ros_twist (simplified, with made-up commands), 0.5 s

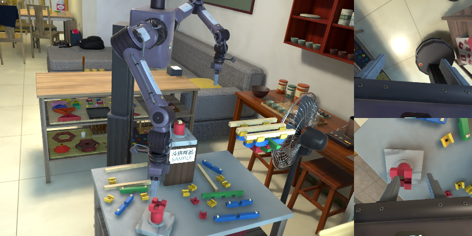R 220 -657 148, 1 0 -100, -2 100 0, 52. L 398 331 290, 0 0 -100, 0 -100 0, 110. Base. Camera 357 -1580 854, -8 91 -41, 99 14 10

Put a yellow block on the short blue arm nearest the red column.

right_twist: {linear: {x: -0.104, y: 0.184, z: -0.084}, angular: {x: 0.00, y: 0.02, z: 0.71}}
right_gripper: {position: 0.044}
left_twist: {linear: {x: 0.000, y: 0.001, z: 0.000}, angular: {x: 0.00, y: 0.00, z: 0.00}}
left_gripper: {position: 0.110}
cmd_vel: {linear: {x: 0.000, y: 0.000}, angular: {z: 0.000}}
